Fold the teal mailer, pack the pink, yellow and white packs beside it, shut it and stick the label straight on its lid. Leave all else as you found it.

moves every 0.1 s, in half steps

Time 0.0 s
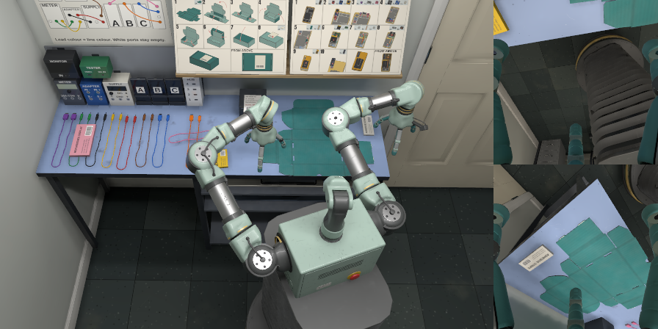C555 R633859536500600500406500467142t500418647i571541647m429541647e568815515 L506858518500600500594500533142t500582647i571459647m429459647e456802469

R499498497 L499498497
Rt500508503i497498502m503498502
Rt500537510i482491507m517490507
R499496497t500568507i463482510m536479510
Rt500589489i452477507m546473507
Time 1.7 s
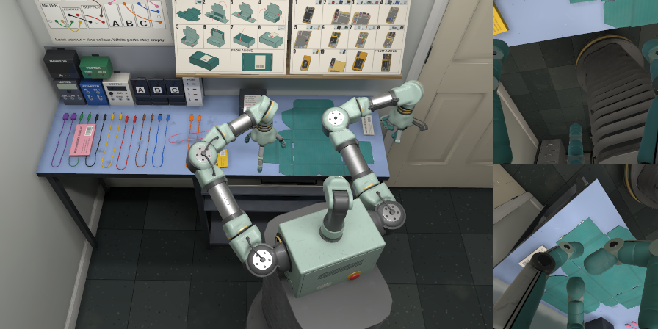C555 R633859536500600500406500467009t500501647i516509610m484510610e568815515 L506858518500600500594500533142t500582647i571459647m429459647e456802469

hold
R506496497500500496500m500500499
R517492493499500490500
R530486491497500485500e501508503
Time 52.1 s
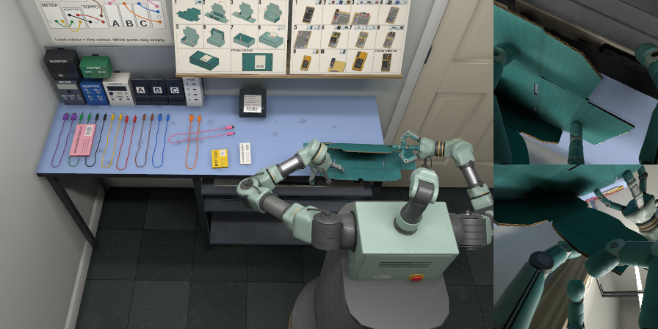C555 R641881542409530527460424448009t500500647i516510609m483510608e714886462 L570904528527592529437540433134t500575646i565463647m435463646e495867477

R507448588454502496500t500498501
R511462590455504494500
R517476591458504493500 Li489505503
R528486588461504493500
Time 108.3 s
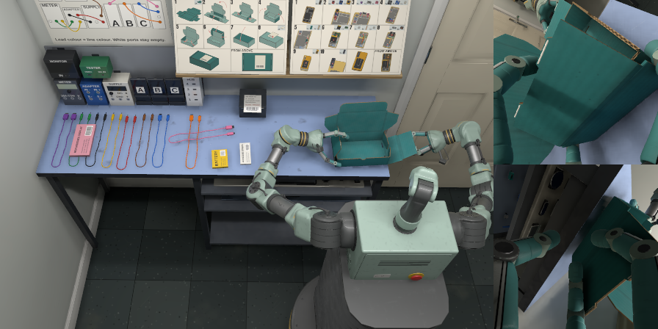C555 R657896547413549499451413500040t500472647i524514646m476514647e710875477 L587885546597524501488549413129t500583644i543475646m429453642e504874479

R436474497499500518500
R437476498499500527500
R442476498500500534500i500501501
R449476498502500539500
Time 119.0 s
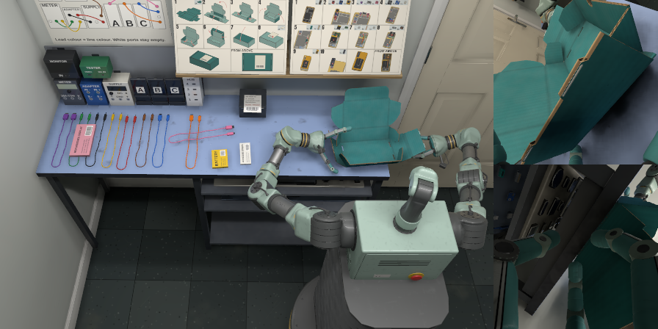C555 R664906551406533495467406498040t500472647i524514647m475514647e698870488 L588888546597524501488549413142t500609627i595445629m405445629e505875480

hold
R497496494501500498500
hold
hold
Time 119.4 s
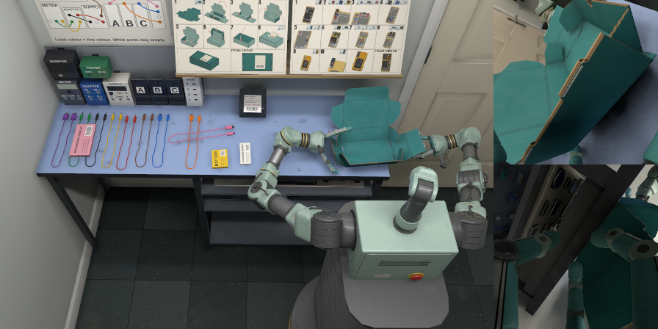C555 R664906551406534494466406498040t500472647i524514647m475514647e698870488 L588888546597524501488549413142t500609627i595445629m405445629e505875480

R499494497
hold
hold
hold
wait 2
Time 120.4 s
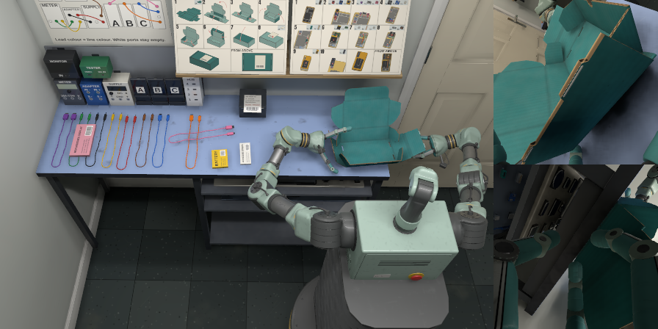C555 R664906551406534495466406498040t500472647i524514647m475514647e699871487 L588887546597524501488549413142t500609627i595445629m405445629e505875480

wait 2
R493484501501498494500
R486474506500496487500
R480468507502496483500
R478470504500498487500
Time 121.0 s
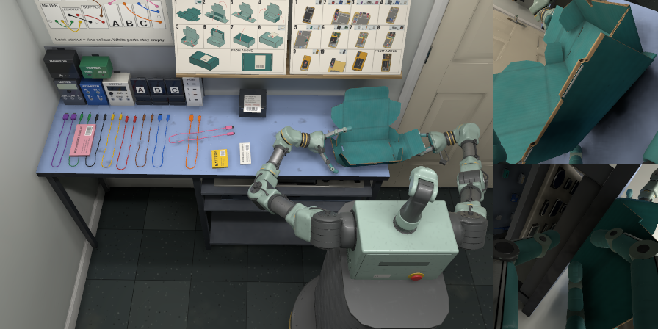C555 R662903552409540493460408497040t500472647i524514647m475514647e699870488 L588887546597524501488549413142t500609627i595445629m405445629e505875480

R477478497
R473484490500502500500
R471490487501504503500m500501500
R469490486500506504500
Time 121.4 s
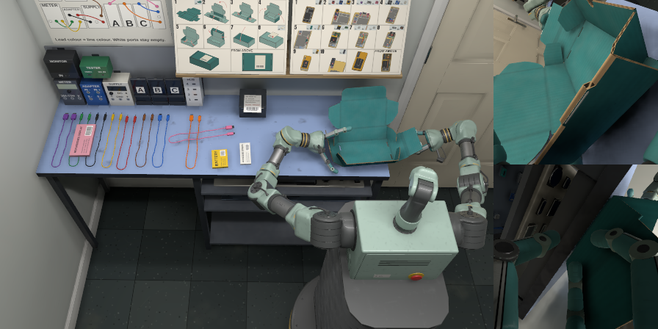C555 R657900551410542494458409497040t500472647i524514647m475513647e700874485 L588888546597524501488549413142t500609627i595445629m405445629e505875480

R471490487499506506500
R471490487501506507500
R469492486501506507500
R469492486501504507500
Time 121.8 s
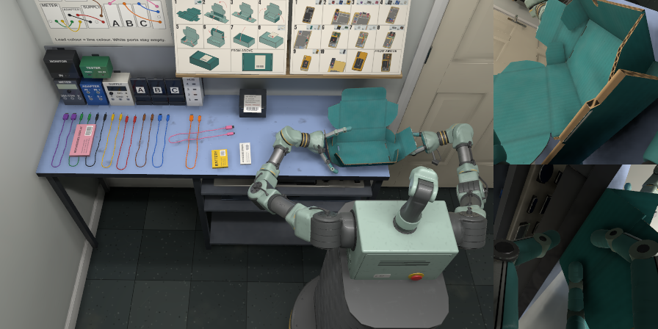C555 R652899549408539497461408499040t500472647i524514647m476514647e700879480 L588888546597524501488549413142t500609627i595445629m404445629e505875480

R469492486499504506500
R471492487499504506500
R475488487499504506500
R479484489502502505500
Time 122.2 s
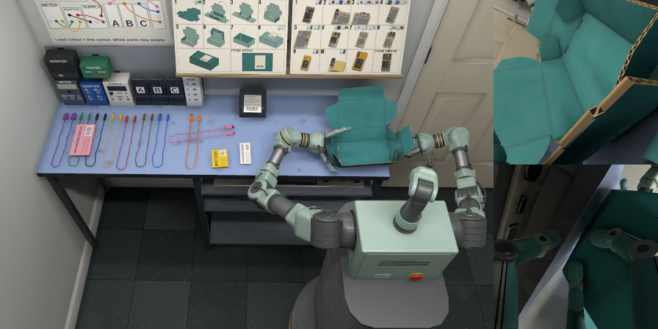C555 R647898547407536499464407500039t500472647i524513647m476514647e699884477 L588888546597524501488549413142t500609627i595445629m404445629e505875480

Ri501501500
R494492494
hold
R499496497
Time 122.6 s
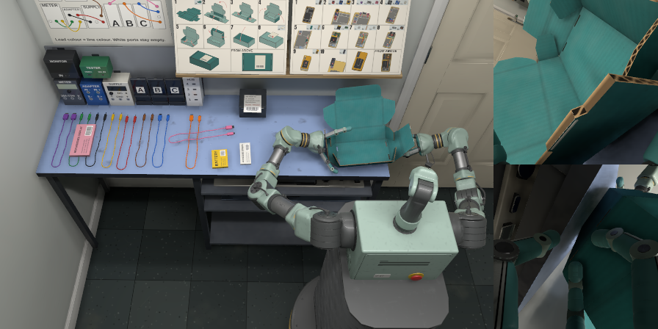C555 R645896547406534500466406500040t500472647i525514647m476514646e699885476 L588888546597524501488549413142t500609627i595445629m404445629e505875480

hold
Lm500499500
hold
R500498500
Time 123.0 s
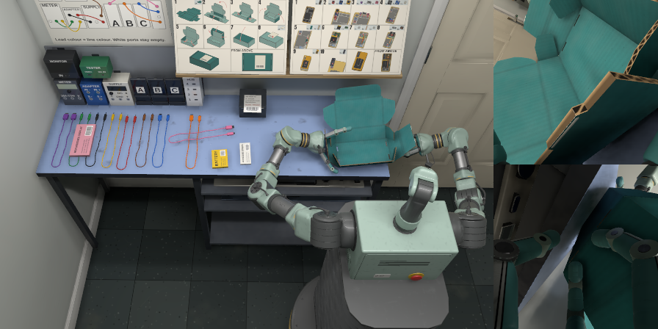C555 R645896547406534500466406500040t500472647i525514647m476514646e699885476 L588888546597524501488549413142t500609627i595445629m404444628e505875480

hold
R500498500 Lm501501500
hold
Lm501501500
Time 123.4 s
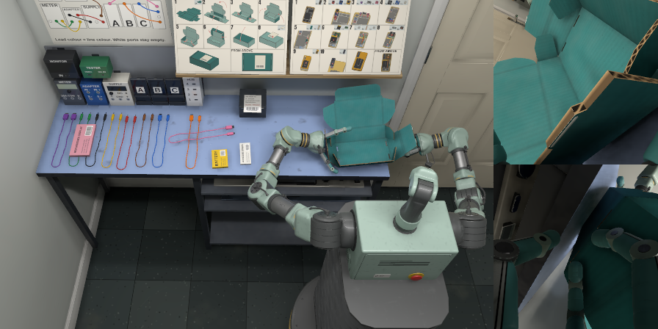C555 R645897547406534500466406500040t500472647i525514647m476514646e699884477 L588888546597524501488549413142t500609627i595445629m406445629e505875480

hold
Rm500501501 Lm498499498
L488494498t500491507i492505505m500500499
L464490494t500488510i489507508
R504500497 L442486494t500489509i489506508
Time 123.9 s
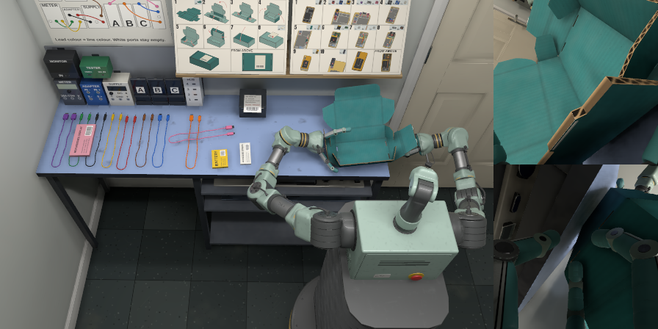C555 R645897547406534500466406500040t500472647i525514647m476514647e699884477 L586887546597524500488549413142t500602633i589449634m410448632e504875479

R511506497500500496500m500501500 L430484494t500488509i490506508m497498498
R518510496499500493500m500500499 L430476494t500488508i489506509m497498498
R523512494500500491500 L432462495t500489507i489506508
R525512495500500491500 L438450496504502505500t500491505i488507506
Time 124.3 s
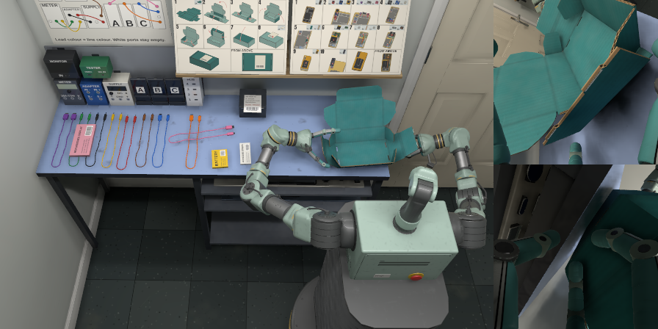C555 R648898547407537500463407500040t500472647i525514647m476514647e700884477 L574883545597524501488549413142t500587644i576456644m407446631e498871477

R523512494500500491500 L448444495509506512500t500492503i488507503
R523512494500500491500 L465440490523514526500t500494502i490506501
R523512494500500491500 L484440487537524540500t500496501i489506500
R523512494500500491500 L500438484549530553500t500498500i490506500
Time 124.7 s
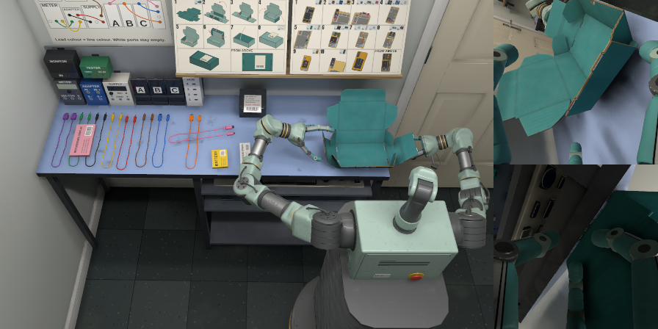C555 R652901546410543500457410500040t500472647i525514647m476514646e703883476 L566874544593537498475556421142t500579647i562464647m407446631e492860478

R523512494500500491500 L508440481553534558500t500498500i490506500
R518508496499500493500 L517444482554534561500t500498500i490506500
R511504497 L529450484549536561500t500498500i491505500
L558464490543540564500t500497500i496502500
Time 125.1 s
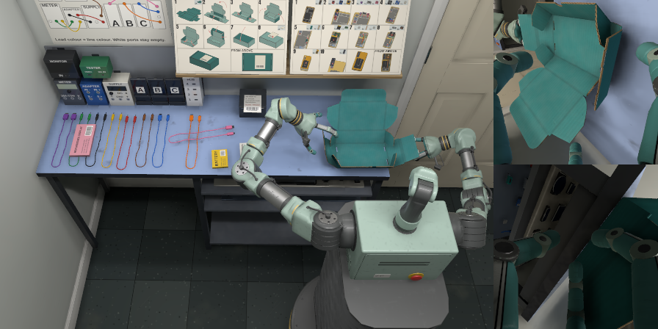C555 R656904546411546500454411500040t500472647i525514647m476514646e704882476 L568865541572569498439562451142t500576647i549472647m407446631e491844484

L592484497532544567500t500495500i497502500
L617502502524546570500t500492500i498501500
L628510503521546570500t500493500
L624514501521546570500t500494500
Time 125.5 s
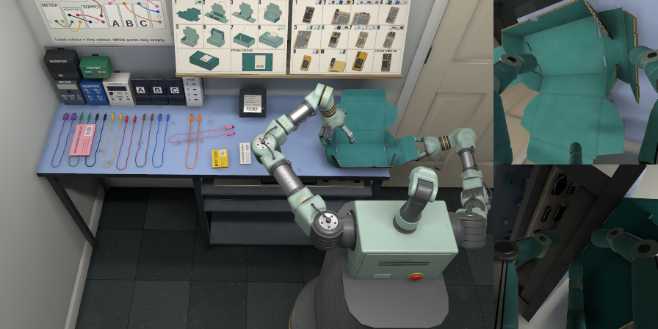C555 R656904546412547500453412500040t500472647i525514647m476514646e704882476 L586865542536593496408535482136t500568647i547473647m407446631e512827500

L618516500523548571500
L590514498519538558500t500497500
L551506498512522533500t500497500
hold
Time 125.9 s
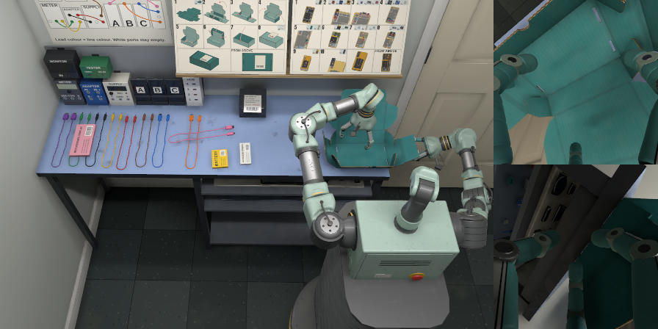C555 R656904546411546500454411500040t500472647i525514647m476514646e704882476 L602868542500600503400500508133t500563647i546473647m407446631e539813507

R496496498501500498500 Lt500498500
L497510501
L507530504t500498500
L513548509t500501500
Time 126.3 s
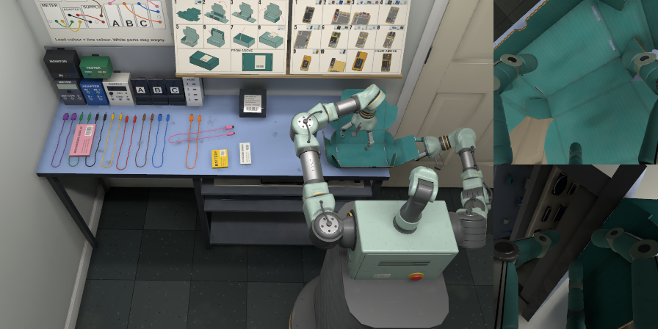C555 R656904546412547500453412500040t500472647i525514647m476514646e704882475 L602870543500600503400500508132t500561647i546473647m407446631e540815508

L514556512t500497501i483510498m513508510
L511556513t500507499i499500500m503502502
L509556512t500499499i503498500m508505506
L507544508m509505506
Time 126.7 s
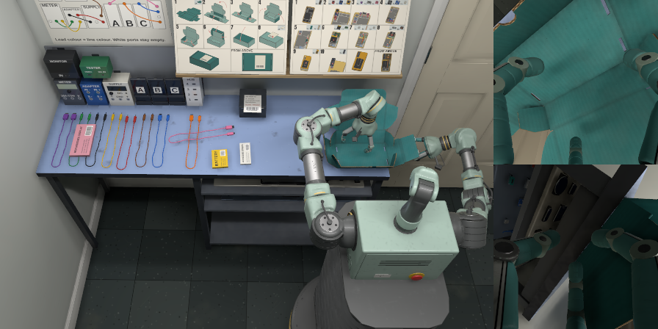C555 R656904546412547500453412500040t500472647i525514647m476514646e704882475 L605881545500600503400499508125t500563647i542475647m414450636e544821509

L504524505t500496500i504498500m508504506
Lt500496500m512507508
L499498497t500496500m510506506
Lm510506504
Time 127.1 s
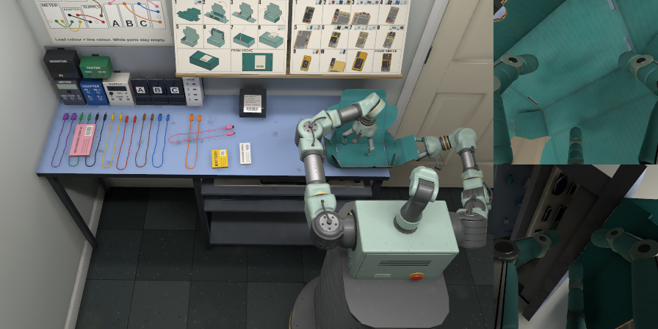C555 R656904546412547500453412500040t500472647i525514647m476514646e704882475 L606884546500600503400500508114t500557646i546474647m427457645e545824509

Lt500498500m509505502
Lt500497500m511507501
Lt500497500m511506500
L496498498m510506500
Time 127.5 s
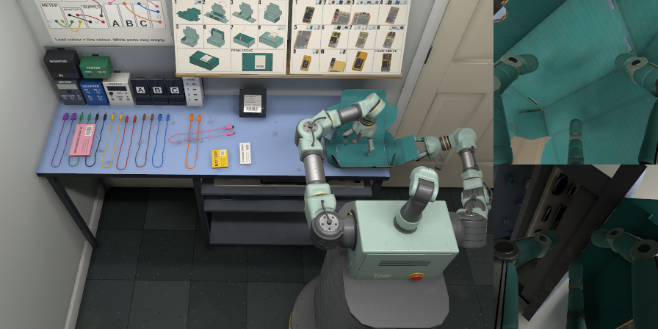C555 R656904546412547500453412500040t500472647i525514647m476514646e704882475 L606884546500600503400500508101t500554646i546474647m440465647e545824509

Lt500503500m510506500
Lt500502500m510506500
Lt500501500m504502500
Lt500498500m504502500
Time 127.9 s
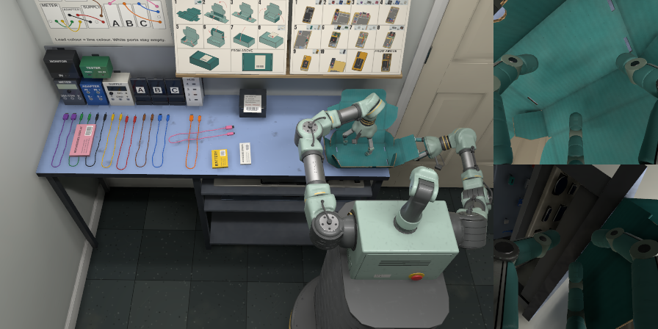C555 R656904546412547500453412500040t500472647i525514647m476514646e704882475 L606884546500600503400500508094t500556646i546474647m451472647e545824509

Lt500493500i490506499m510506500
L497502496t500487499i482511497m519511498
L497526494t500492500i488507499m512507499
L498554492t500503500i504498501m498499500
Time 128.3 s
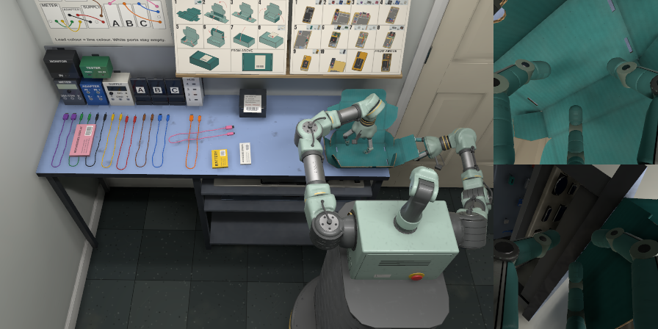C555 R656904546412547500453412500040t500472647i525514647m476514646e704882475 L606886546500600503400500508065t500545646i532482645m465480646e544825509

L498570492t500510501i515491502m487493501
L498568492t500509500i515491501m488493501
L498554495i509495500
L496538495m497498500
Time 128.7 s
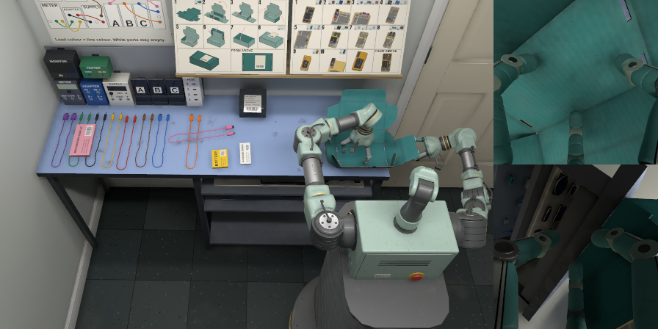C555 R656904546412547500453412500040t500472647i525514647m476514646e704882475 L606898545500600503400500508092t500555647i547473647m453473647e544833509

L489520499
R495496497 L478512499
R483496498500500504500 L471510503i501500501
R470496497501500507500 L467510503
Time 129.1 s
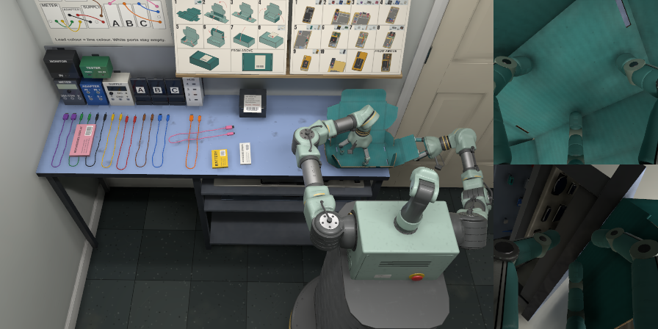C555 R656904546411546500454411500040t500472647i525514647m476514646e704882475 L604899545501600502400501508096t500555646i548467645m452473647e542834508

R461496497499500511500 L467508503
R461494497500500509500 L468510501i498507502
R472494496501500507500 L475514500i497508502
R486496497 L485518499i496509502
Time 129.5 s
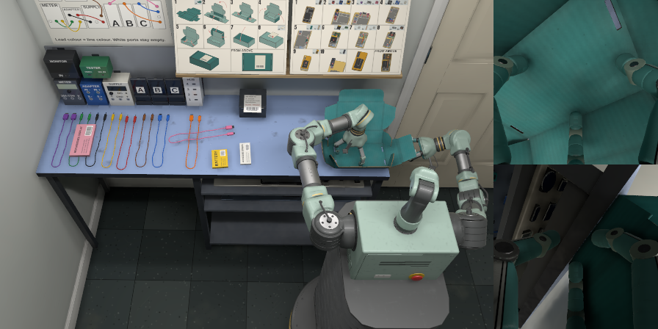C555 R649903545409541500459409500040t500472647i525514647m476514646e701885475 L599900546501600502400501507098t500555646i550465646m452473647e538834508

L492520498i499509502m501501500
Lt500495500i493510501m507504499
Lt500490500i487513501m514508499
Lt500486499i483515500m515509498
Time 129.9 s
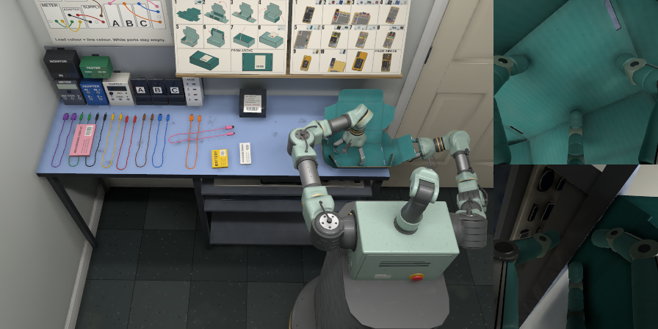C555 R649903545409541500459409499040t500472647i525514647m476514646e701885475 L599900546501600501400501507093t500554646i550466646m458476646e539834508

Lt500490500i486514501m507504500
Lt500496501i489512501m498499501
Lt500502501i492510501m493496501
R497498501 Lt500503501i495508501m492495501
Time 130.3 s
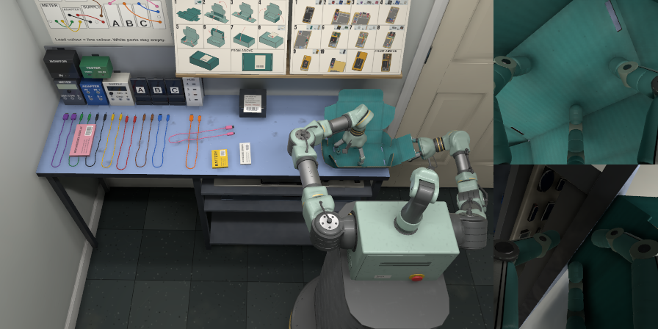C555 R649903545409541500459409499040t500472647i525514647m476514646e701885475 L599900545501600501400501507082t500548646i548468645m464480646e539834508

R496498503 Lt500504500i496507501m492495500
Lt500505500i497506501m493496500
Li498505501
Lt500505501m496497501
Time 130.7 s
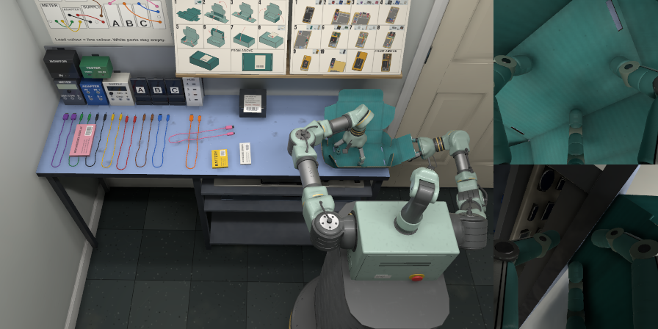C555 R649903546409541500459409499040t500472647i525514647m476514646e700885476 L599900546501600501400501507088t500549646i548469645m457475646e539834508

hold
Li498504502m497498501
R501494498499500502500 Lt500505500
R506484494499500506500 Lm497498500
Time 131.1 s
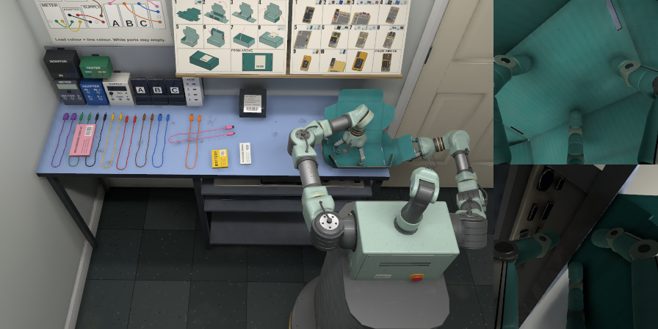C555 R649903546409540500460409500040t500472647i525514647m476514646e700885475 L599900546501600502400501507090t500550646i549469645m457474647e539834508

R504476493499500511500 L491520500
R498472492500500513500 Li498505501
R485470494501500512500m500500501 Lm497499500
R472470496
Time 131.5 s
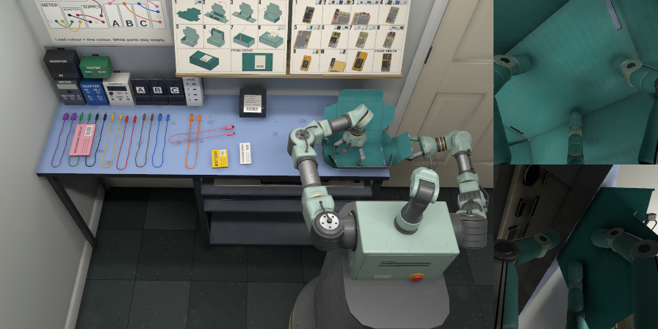C555 R648898544406533500467406500040t500472647i525514647m475514647e701885474 L599900546501600502400501507092t500552646i549468645m455474646e539834508

R462470498500500496500
R457472500500500484500
R457476500500500475500m500501500
R457480500500500470500i499501500m500502500
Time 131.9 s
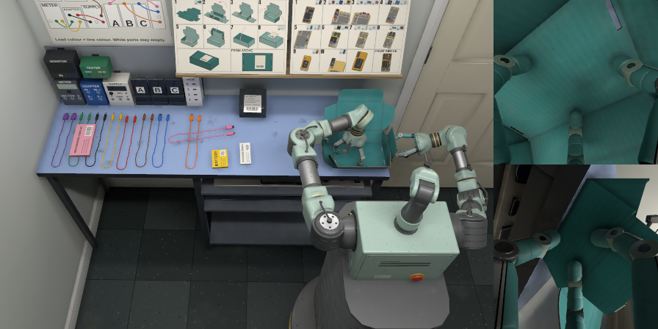C555 R642894544410543500457410500039t500472647i525513646m476512647e701884476 L599900546501600502400501508092t500552646i549468645m455474646e539834508

R460484499501500469500e490484522
R462490500501500469500m500503500e487484525
R469494499500500475500
R478496499m499504501
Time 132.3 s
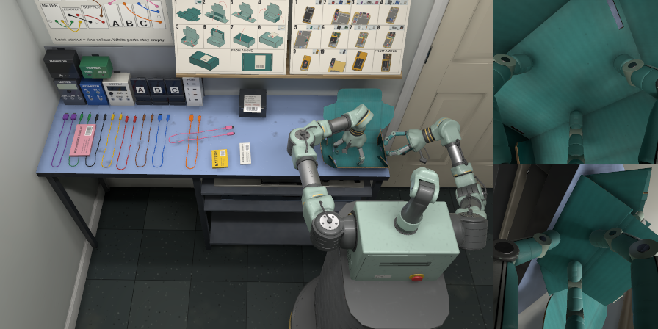C555 R637893544418558500442418500038t500472647i523512646m476512646e700881479 L599900546501600502400501507093t500553646i549470645m455474646e539834508

Rm499505501
Ri501503501
R504502497501500507500m499505501
R523504499501500519500i501504501m498506501
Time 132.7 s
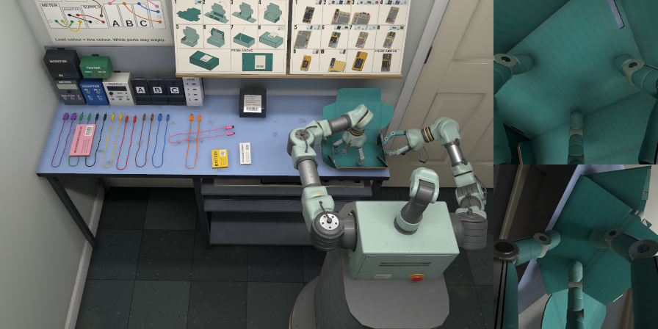C555 R637893544418557501443418500038t500472647i523513646m477513646e700881480 L599900546501600502400501507093t500554646i549470645m454474646e538834508

R544510499500500525500i502504501
R555516500500500521500
R556522498499500511500i501500501
R553526499i500498500m499500501
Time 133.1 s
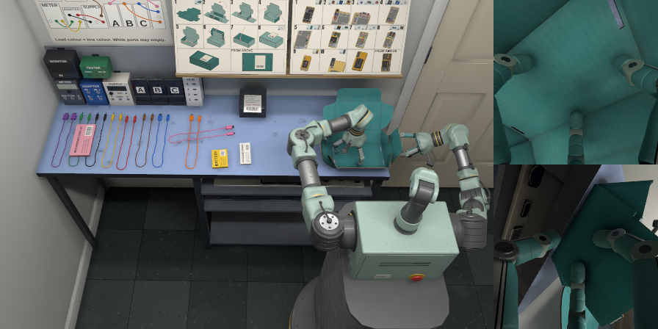C555 R646895544412547500453412500042t500472647i525516647m475517647e703883476 L599900546501600502400501507093t500553646i549470645m454474646e539834508

R541522499m499499501
R525512500500500500500m500497500
Rm501497499
hold
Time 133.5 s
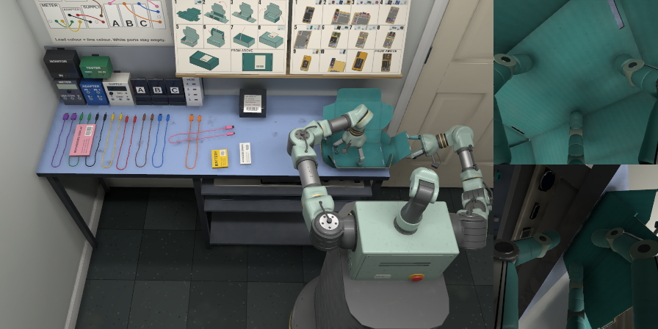C555 R651898544412547500453412500041t500472647i525514647m475515647e705882475 L599900546501600502400501507093t500553646i549470645m454474646e539834508

hold
R503492499500500496500 L495508497t500502501i499502502m498498501
R508486498499500493500 L495496497t500516500i511495501m486492500
R513478498 L495484497t500539493i532483495m466480494
R511476497 L496468495t500549483i542478487m458476485
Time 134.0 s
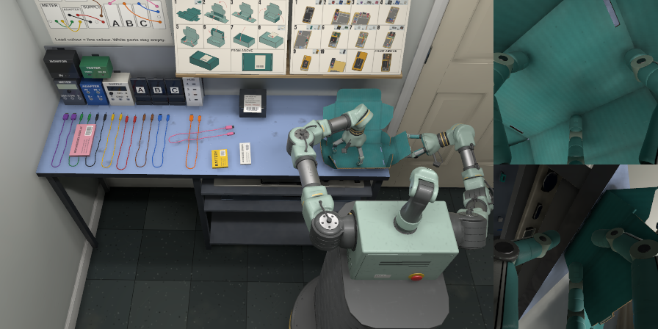C555 R652897545413549500451413500041t500472647i525514647m475514646e706881475 L598899546500600502400500508124t500572646i560464646m441466647e538834508

R511474497501500498500 L497432489t500538481i535481483m462478480
R509476496 L497404480502502501500i532485478m468484477
R505484498 L498376478t500507493i515493487m488494489
L492374477501500498500i503498497m499500499
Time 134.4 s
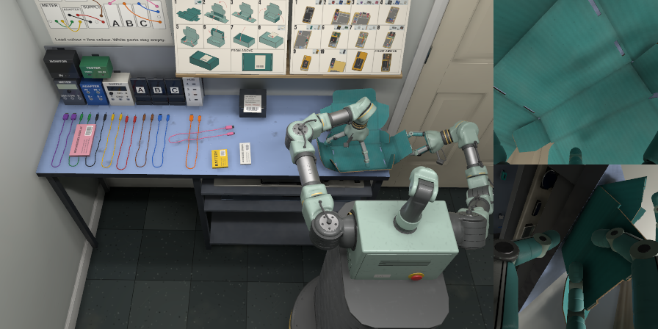C555 R654893544413550500450413500041t500472647i525514647m475514646e708879475 L598884544500600504400500509142t500608629i598444627m401443625e536824508

L475388480497492489500t500501498i498501501m503502503
L451408485491484475500i498501501m501501501
L415434489485470456500
L388456492480460439500
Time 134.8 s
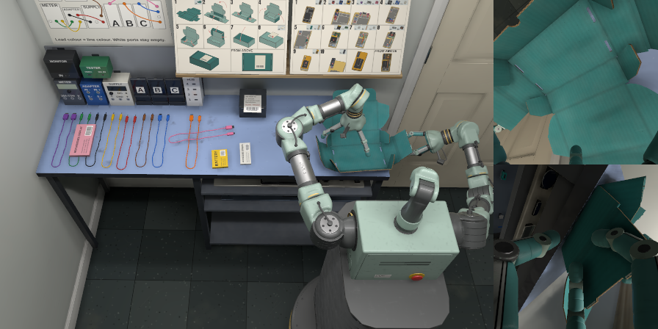C555 R655893545413550500450413500041t500472647i525514647m475514646e708879475 L592867541513599500401513499142t500609627i593446631m404445628e524817504

L370472493477452429500
R497496496 L370478493476452426500i503498498e351602413
L382484496474452427500
L404496496465452429500
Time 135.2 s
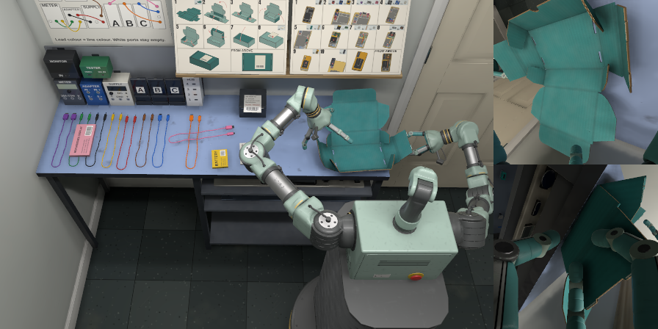C555 R654893544414550500450414500041t500472647i525514647m475514646e708879475 L572862540551586497417548471142t500609627i595445629m404445628e495834489

L439522504456454431500
L469546511446458432500
L486564517439462431500
L492570519440464434500
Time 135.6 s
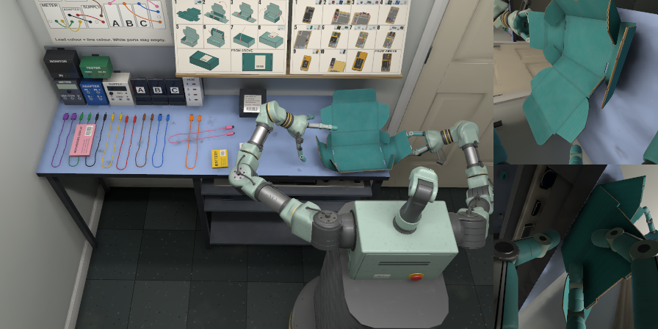C555 R654893544414550500450414500041t500472647i525514647m475514646e708879475 L562867542586551495460561432142t500609627i596445629m404445628e489851479

L501572514451470447500
L516572509465480463500
L537570504484490480500
L546564502493496492500
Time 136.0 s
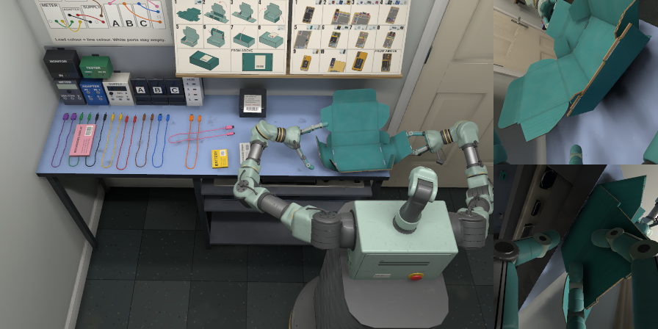C555 R654893544414550500450414500041t500472647i525514647m475514646e708879475 L564880545597525499487549414142t500609627i596445629m404445628e493866476

L537544499
hold
hold
hold
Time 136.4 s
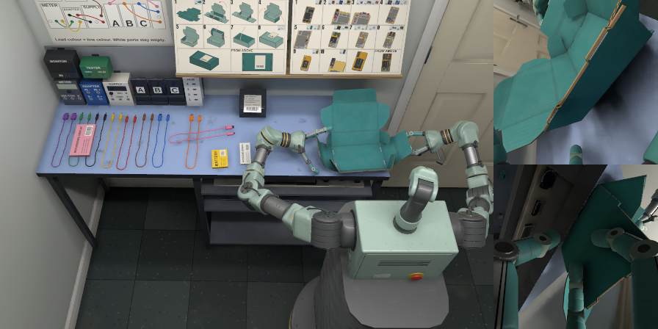C555 R654893544413550500450413500041t500472647i525514647m475514646e708879475 L569886545597524499488548413142t500609627i596445629m404445628e496869476

hold
hold
R502498496 L503496499
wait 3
L513502484500494500500
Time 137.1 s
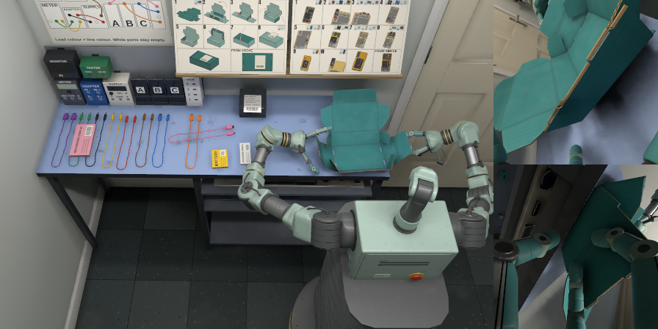C555 R654893544413550500450413500041t500472647i525514647m475514646e708879475 L569886545597524500487548413142t500609627i596445629m404445628e496869476

L528508474500490500500
L539508469500488500500
R501496498 L542504477
R496492503500492504500 L545500488
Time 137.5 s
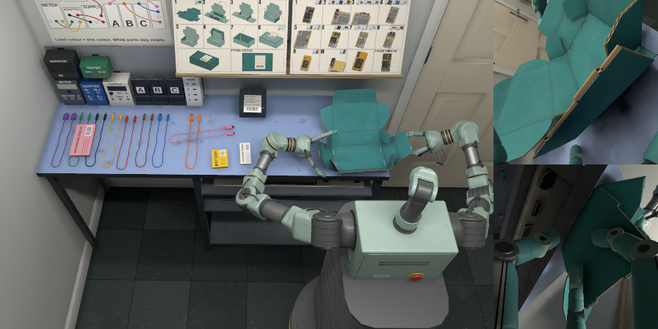C555 R654893544413550500450413500041t500472647i525514647m475514646e709879475 L575887541597525505493548413142t500609627i596445629m404445628e494873471

R490486506500486509500 L547502498500498500500
R481484506500488513500 L540500501
R475482500500494516500 L530498500
R471484496500498521500 L522496498
